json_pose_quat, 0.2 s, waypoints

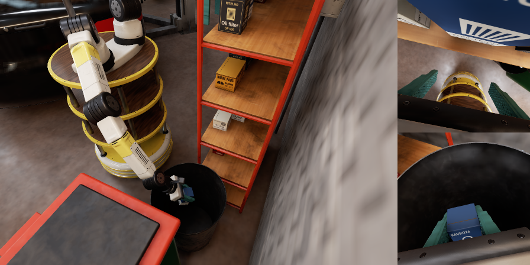R 695 -368 475, 44 37 -82, 64 -77 0, 49. L 582 110 1147, 0 0 -100, 0 -100 0, 110. Camera 940 -801 1508, -28 60 -75, 91 42 0
{"right": {"position": [0.695, -0.368, 0.475], "rotation": [0.101, -0.897, -0.325, -0.283], "gripper": 0.049}, "left": {"position": [0.582, 0.110, 1.147], "rotation": [0.001, -1.000, 0.000, 0.001], "gripper": 0.110}}

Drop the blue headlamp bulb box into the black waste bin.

{"right": {"gripper": 0.089}, "left": {"rotation": [0.000, -1.000, 0.000, 0.000]}}
